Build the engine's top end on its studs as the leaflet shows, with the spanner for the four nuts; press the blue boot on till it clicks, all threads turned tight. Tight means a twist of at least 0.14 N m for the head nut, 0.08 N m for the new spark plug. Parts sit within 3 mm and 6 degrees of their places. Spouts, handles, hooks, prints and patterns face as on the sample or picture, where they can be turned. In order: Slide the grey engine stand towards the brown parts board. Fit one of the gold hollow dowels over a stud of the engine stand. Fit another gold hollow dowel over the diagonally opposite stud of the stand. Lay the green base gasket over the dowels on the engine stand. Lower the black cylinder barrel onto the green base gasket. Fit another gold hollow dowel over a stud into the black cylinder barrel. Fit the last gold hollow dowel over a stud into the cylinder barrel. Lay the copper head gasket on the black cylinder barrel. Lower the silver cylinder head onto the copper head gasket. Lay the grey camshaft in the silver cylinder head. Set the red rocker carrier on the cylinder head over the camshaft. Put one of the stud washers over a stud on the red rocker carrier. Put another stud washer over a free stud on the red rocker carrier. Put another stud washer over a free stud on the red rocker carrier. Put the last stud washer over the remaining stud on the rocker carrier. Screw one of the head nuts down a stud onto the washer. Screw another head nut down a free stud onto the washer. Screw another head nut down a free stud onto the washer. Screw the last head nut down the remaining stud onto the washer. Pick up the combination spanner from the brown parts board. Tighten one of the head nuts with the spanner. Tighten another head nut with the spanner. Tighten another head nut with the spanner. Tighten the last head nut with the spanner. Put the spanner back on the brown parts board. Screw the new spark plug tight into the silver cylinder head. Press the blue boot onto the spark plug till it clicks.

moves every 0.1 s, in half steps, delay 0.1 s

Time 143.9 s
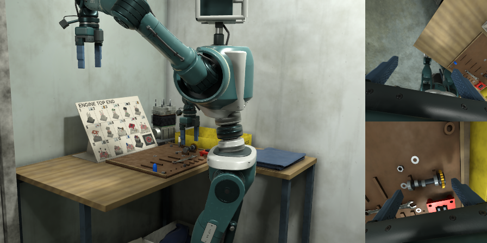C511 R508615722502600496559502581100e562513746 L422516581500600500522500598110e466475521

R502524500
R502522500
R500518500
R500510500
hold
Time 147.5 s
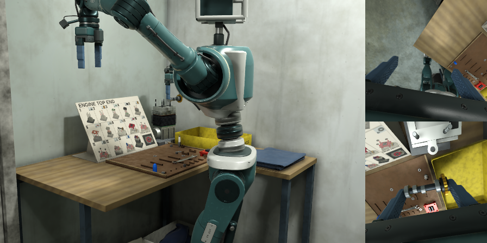C511 R485562770497600500568502573086e556518748 L423516581500600500522500598110e466475521

R453480595504504501500
R457490586504504501500
R463500571
R475508549
R487514528
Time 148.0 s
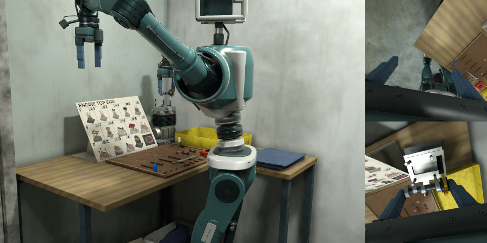C511 R474559791496600500570503571086e532530748 L422516581500600500522500598110e466475521

R494510513
hold
hold
hold
R500508500
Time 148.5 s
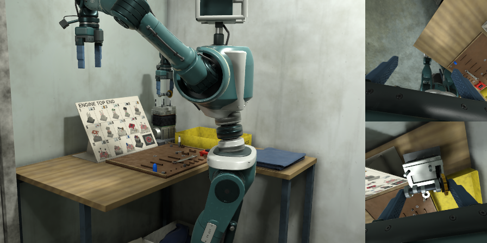C511 R473561794496600501570502571086e531530748 L422516581500600500522500598110e466475521

R500518500500502500500
R500526500
R500528500
R500536500
R500540500
